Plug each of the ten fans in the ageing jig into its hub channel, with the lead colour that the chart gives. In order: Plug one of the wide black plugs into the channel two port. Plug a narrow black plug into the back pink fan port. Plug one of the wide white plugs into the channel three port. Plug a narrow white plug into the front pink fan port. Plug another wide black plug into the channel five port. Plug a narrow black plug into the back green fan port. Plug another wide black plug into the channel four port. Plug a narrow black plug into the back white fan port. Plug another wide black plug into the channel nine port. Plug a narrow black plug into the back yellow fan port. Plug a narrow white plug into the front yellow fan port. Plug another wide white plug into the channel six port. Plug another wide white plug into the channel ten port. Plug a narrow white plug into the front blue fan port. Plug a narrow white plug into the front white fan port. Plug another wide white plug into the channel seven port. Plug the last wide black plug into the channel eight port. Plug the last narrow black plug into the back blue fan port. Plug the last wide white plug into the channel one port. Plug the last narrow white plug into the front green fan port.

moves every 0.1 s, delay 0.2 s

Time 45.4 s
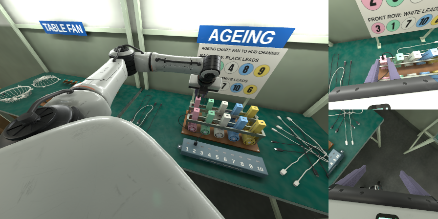C542 R613572210525597506522500402128e586517133 L546588382517581556596500470028e460533354 E552542

L468479492488500504500
L458486500484500505500
L448495508482499506500
L443501512482499506500
L442505511482500505500
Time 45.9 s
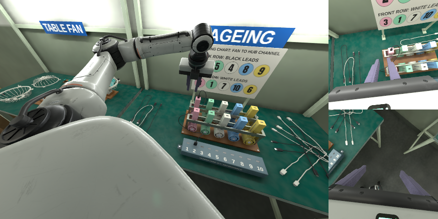C542 R613572210525597506522500402128e586517133 L530576378511592537595500470028e450527354 E552542

L443508508482500506500
L445514503482500506500e476503494
L448521498482500506500
L449528493483499506500
L450534490483499506500
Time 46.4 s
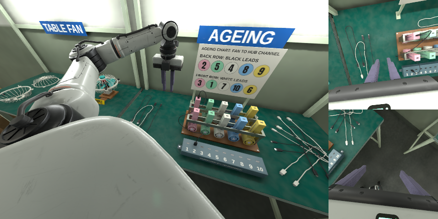C542 R613572210525597506522500402128e586517133 L498581382502600503595500470028e432531351 E552542

L451535489482500506500
L451534488482500506500
L452534489482500506500
L452534489483500506500
L451534489483500506500
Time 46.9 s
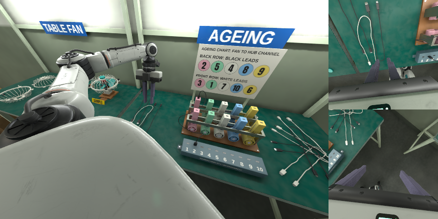C542 R613573210525597506522500402128e586517133 L471600376491595469596500471028e421536347 E552542

L452532489484500506500
L458529491486500505500
L465525493490500504500
L475518495494501502500
L484511497497501501500
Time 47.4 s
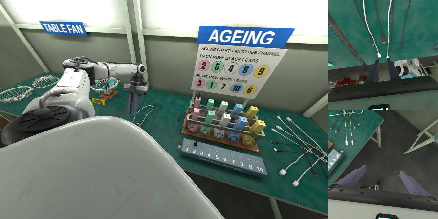C542 R613572210525597506522500402128e586517132 L445617370483580442596500471028e422540347 E552542

L492505499
hold
hold
L498505492500499500500
L495513483500498500500
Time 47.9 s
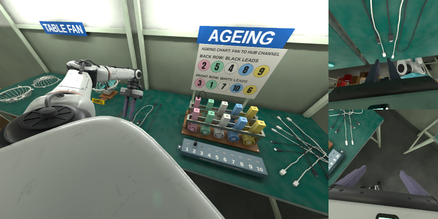C542 R613572210525597506522500402128e586517133 L439622369481577439595500470028e423542347 E552542

L493522475501498500500
L492528472501498500500
L493528478
L496523487
L499515494500499499500
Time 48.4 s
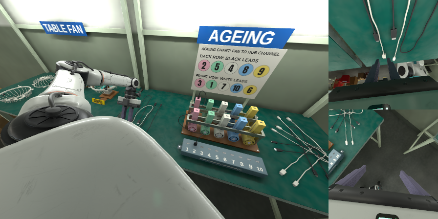C542 R613573210525597506522500402128e586517133 L436632358482577439596501473028e416541344 E552542

L500508498
L500503500
hold
hold
L500500500500500500472
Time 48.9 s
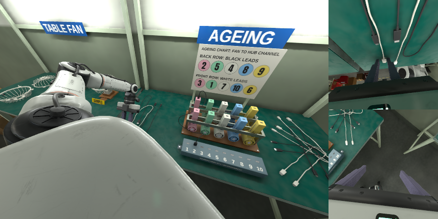C542 R613573210525597506522500402128e586517133 L435638356483577439597500474028e416543344 E552542

hold
hold
hold
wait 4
L500495500
L501489500
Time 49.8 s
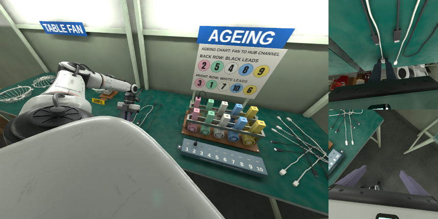C542 R613573210525597506522500402128e586517133 L435638355483577439597500474015e416543344 E552542

L505481497
L511475493
L522473488
L533474481
L543478475
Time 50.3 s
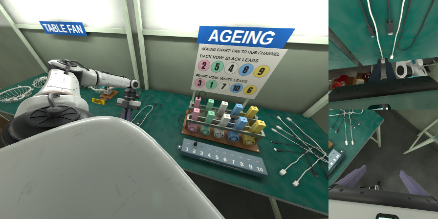C542 R613572210525597506522500402128e586517133 L439629353483578439597500474015e413540342 E552542

L550481471
L553482470
L553483470
L553483470500500499500e522500513
L552484470502500499500e524498513
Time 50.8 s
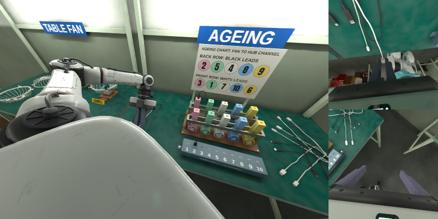C542 R613573210525597506522500402128e586517133 L465617339483578439596501474015e414540343 E552542

L551486473508500497500e522496512
L550489477515500495500e521496509
L549492483524500493500e521496508
L548496488530500491500
L549499492533500490500
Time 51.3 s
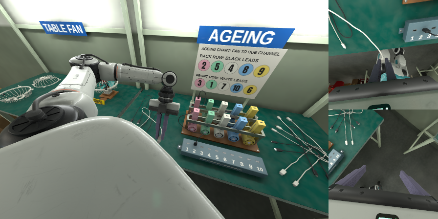C542 R613572210525597506522500402128e586517133 L493610324486588455596501473015e427539349 E552542

L550500495534500490500
L551500496534501489500
L551499496534501489500
L550498496534501489500
L547499497534501489500e592500474
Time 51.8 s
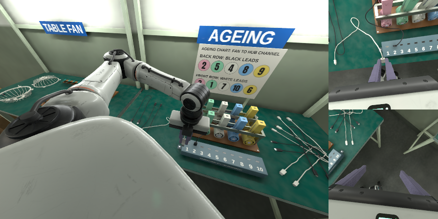C542 R613572210525597506522500402128e586517133 L521609320504598518596501472015e455536355 E552542

L539505501531500490500e581495466
Re500499499 L530510506528500491500e563502465
Re500499500 L519517510521501493500e539513474
L510524512513501495500e519519485
L504524510507501498500e508516493
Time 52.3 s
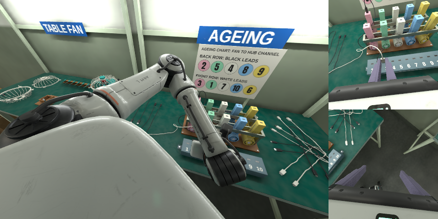C542 R613573210525597506522500402128e586517133 L542612321520570569596501471015e500536341 E552542

L501520506
L500513503500500500500
L500507502
hold
hold
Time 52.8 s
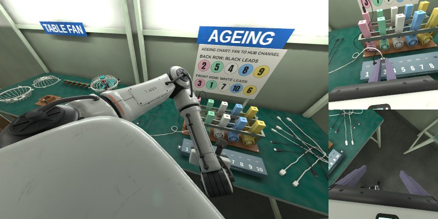C542 R613573210525597506522500402128e586517133 L544622325523562575596500470015e505544336 E552542

hold
L501502500
L501505500
L500507500
L500508500
L500509500
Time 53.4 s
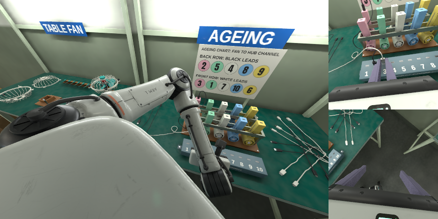C542 R613573210525597506522500402128e586517133 L544624325523563575596500471015e505545336 E552542

L500511500
L500513501
L500514501
hold
hold
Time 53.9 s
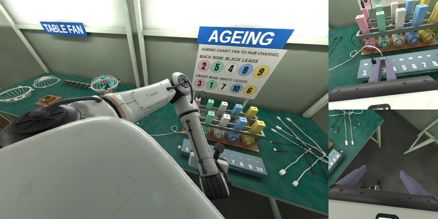C542 R613573210525597506522500402128e586517133 L545627325523561576596500471015e506548335 E552542

L499507501
L499504501
L499501501e499494502
L500498501
hold
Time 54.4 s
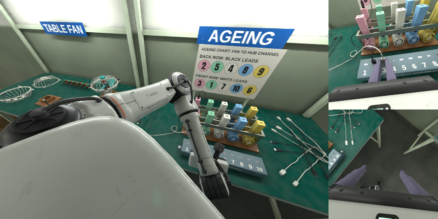C542 R613573210525597506522500402128e586517133 L545627325523562575596500470015e506548335 E552542

hold
L499498500
hold
L499498500501500500513
hold
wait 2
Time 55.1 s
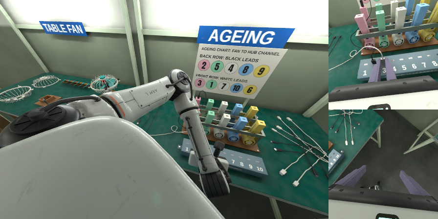C542 R613572210525597506522500402128e586517132 L545627325523563574595500470015e506546335 E552542

hold
hold
L500500499
L499497496
L498492491
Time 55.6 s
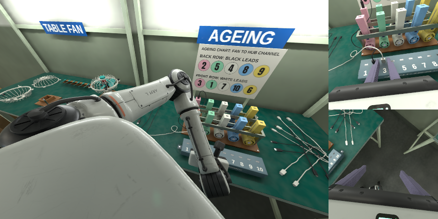C542 R613572210525597506522500402128e586517133 L544626325523563575595500470028e506546335 E552542

L496483485498501501500
L494476482496502502500
L491474484490505504500
Re500500500 L487476489484509506500e468470526
L480486498478513510500e442468537
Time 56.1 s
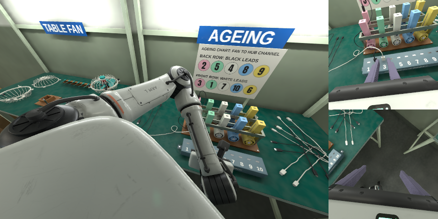C542 R613572210525597506522500402128e586517133 L542618318524567570595501467028e506543335 E552542

L473496505474516514500e418474540
L467503511473518516500
L462507514474518517500
L458509518478519517500
L455509521482521516500
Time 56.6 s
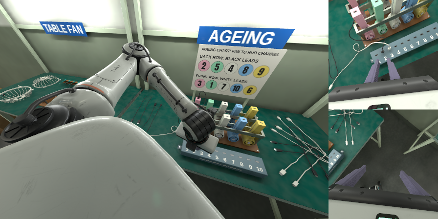C542 R613573210525597506522500402128e586517132 L528614319517595527581502442028e471530352 E552542

L452509524486522515500
L450508526488523516500
L448508527489524519500
L447508527489524523500
L447506528490522527500e517499503
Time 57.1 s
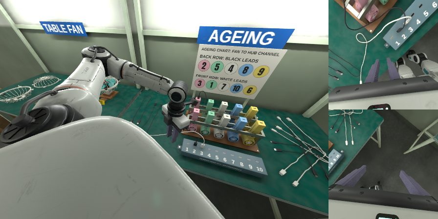C542 R613573210525597506522500402128e586517132 L502619332491599494551500414028e438533353 E552542

L449505528492521529500e527498505
L455502527495518526500
L461502524498514521500
L471502518499510513500
L483501511500506507500
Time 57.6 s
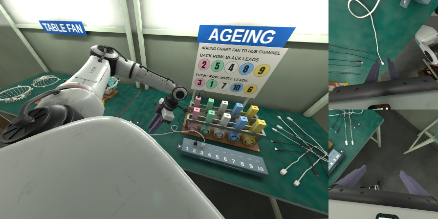C542 R613571210525597506522500402128e586517133 L475620346444583490516499401028e443532353 E552542

L492501505
hold
hold
hold
L493503498500497502500
L484508494500493505500
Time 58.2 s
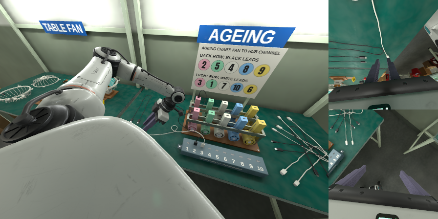C542 R613571210525597506522500402128e586517133 L468621351436577494509500400028e445534354 E552542

L471514490499488508500
L462519487498484510500
L464522487498486509500
L471522489498490506500
L482519493499495503500
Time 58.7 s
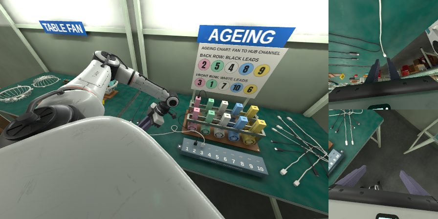C542 R613571210525597506522500402128e586517133 L456627346430569481526500403028e442538353 E552542

L492516497e498509499
L498511499
L499506500
L500503500
hold
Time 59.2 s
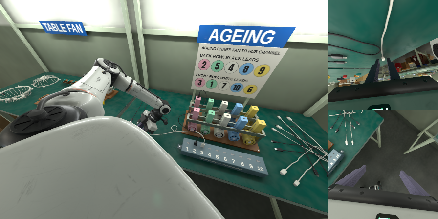C542 R613571210525597506522500402128e586517133 L447636343428564474534500406028e440543353 E552542

hold
L500500500500499500472
hold
hold
hold
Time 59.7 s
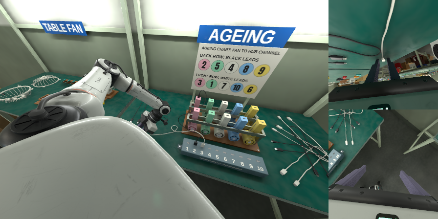C542 R613571210525597506522500402128e586517133 L447637343428564473535500406028e440543353 E552542

hold
hold
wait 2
L500495501
L501488501
L504479500
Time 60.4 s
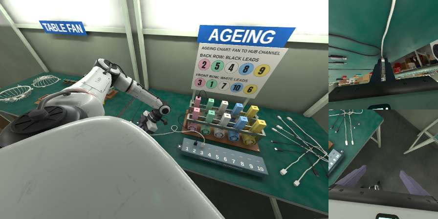C542 R613571210525597506522500402128e586517133 L447637343428564473535500406012e440543353 E552542

L509470500
L518462501
L528457501500500500500
Re500500500 L536456501500499498500e514485503
L541458501502497495500e515484503
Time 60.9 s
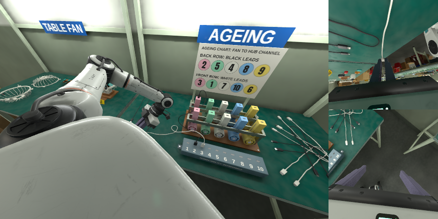C542 R613571210525597506522500402128e586517133 L452623344429565474535501406011e437539352 E552542

L543462502505494488500e504484500
L543466502508491481500
L542468502512488476500
L542469503515485473500
L542469505516484473500
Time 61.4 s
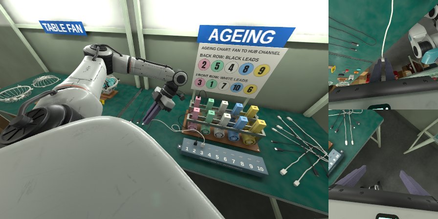C542 R613572210525597506522500402128e586517133 L474601345444579474543501410012e439531353 E552542

L543468506517484475500
L546469506516483480500
L550471506515482484500
L554478507516482486500e521481504
L556486509518482486500
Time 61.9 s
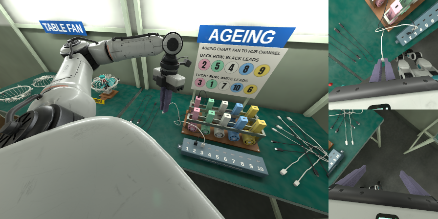C542 R613571210525597506522500402128e586517133 L498583347493600494569501427012e429527349 E552542

L556493511522482485500
L553500512526483485500
L544507514526485486500
L533513515523488488500
L520521515518491492500
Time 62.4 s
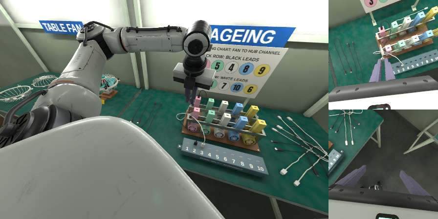C542 R613571210525597506522500402128e586517133 L529576352515593535590502456012e447518352 E552542

L510526514512494496500e523507501
L504525511506497498500e512507501
L501520507
L500513503501500500500
L499508501
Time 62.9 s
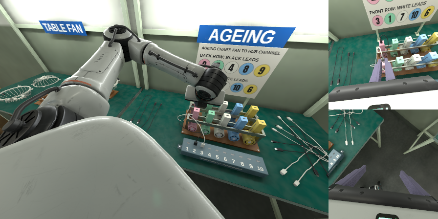C542 R613571210525597506522500402128e586517133 L539587360519576562596500471012e462520352 E552542

hold
hold
hold
hold
L500502500
L501505501
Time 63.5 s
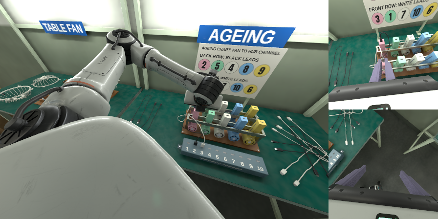C542 R613572210525597506522500402128e586517133 L539591360519575563596500471012e462522353 E552542

L501507501
L500508500
L500509500
L500511500
L500513500
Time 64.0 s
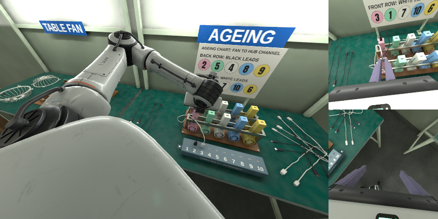C542 R613572210525597506522500402128e586517133 L539594361519575563596500471012e463523353 E552542

L500515500
hold
hold
L499507500
L499503500
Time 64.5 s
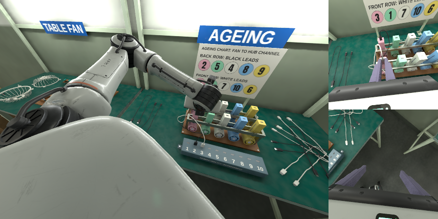C542 R613572210526597506522500402128e586517133 L540595361519574565596500471012e465524354 E552542

L499500500
L499497500
hold
hold
hold
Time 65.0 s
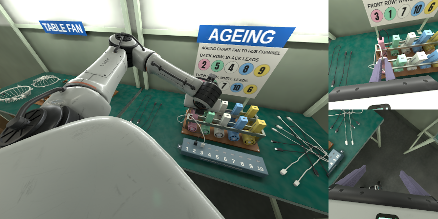C542 R613572210525597506522500402128e586517133 L539595360519576563596500470012e463524353 E552542

L500497500500500500517
hold
hold
hold
L499498499
hold
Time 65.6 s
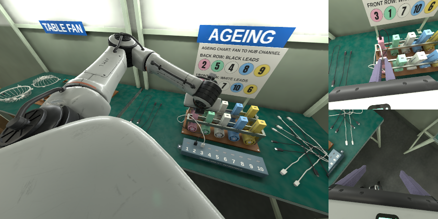C542 R613571210525597506522500402128e586517133 L540595361519576562595500470020e463524353 E552542

L499499498
L498494495
L497486488e499490499
L495478481499502500500e498486497
L494471478496508502500
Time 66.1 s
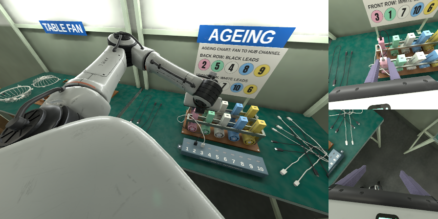C542 R613572210525597506522500402128e586517133 L539593360519576562595500470029e463523353 E552542

L494465478492515504500
L492465484489522506500
L489471494486530509500
L483480506485534512500
L476489517486535514500
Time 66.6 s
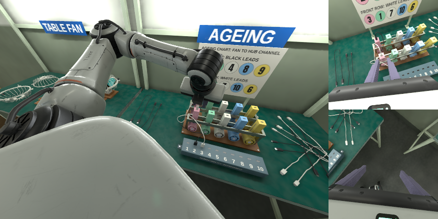C542 R613571210525597506522500402128e586517133 L536576349527583549587501450029e451517352 E552542

L471496523488535516500
L466501528491536518500
L463505531494538518500e499500500
L462511532497539516500e500500500
L463519533500540514500e501504501
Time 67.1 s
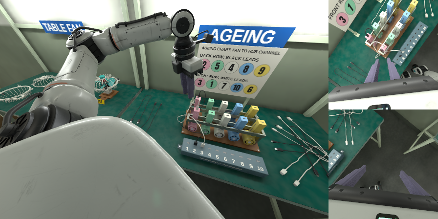C542 R613571210525597506522500402128e586517133 L522571358520598508537500407029e435522350 E552542

L464529533502542512500e498509501
L466534533504543510500e493511500
L468537532506543510500e491511499
L470537532509542511500e490509498
L471536532513540512500
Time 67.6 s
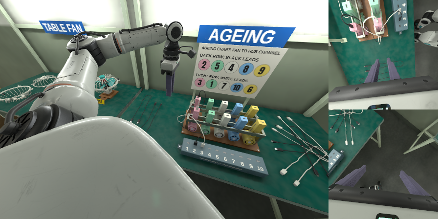C542 R613571210525597506522500402128e586517133 L502583376498600500460499408029e433526351 E552542

L473534533516538512500
L475533533519538510500
L476533533520538507500
L478532533520537504500
L481530531519534502500
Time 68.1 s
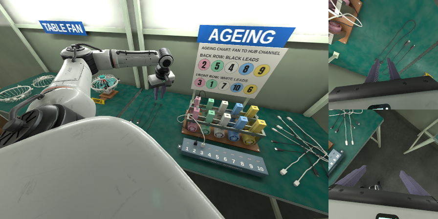C542 R613571210525597506522500402128e586517133 L486602394487594531408500461029e424532348 E552542

L483527526516529500500
L486522520512522499500
L490515514508513498500
L495509508504507498500
L498504503
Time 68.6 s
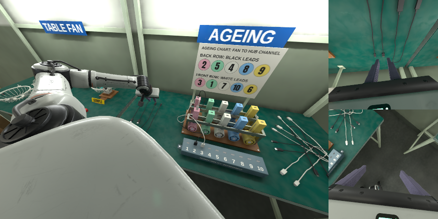C542 R613571210525597506522500402128e586517133 L475618410510579560402499518029e405540336 E552542

hold
L500500500
hold
L501502503
L503508509
L506516517
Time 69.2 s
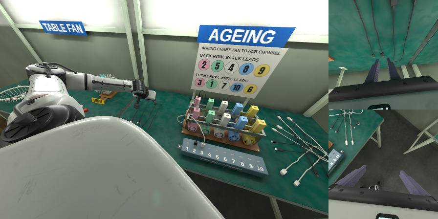C542 R613571210525597506522500402128e586517133 L474621412516577562403500525029e403540335 E552542

L508525524499499500500
L508529524
L506526517
L503520509
L501512503
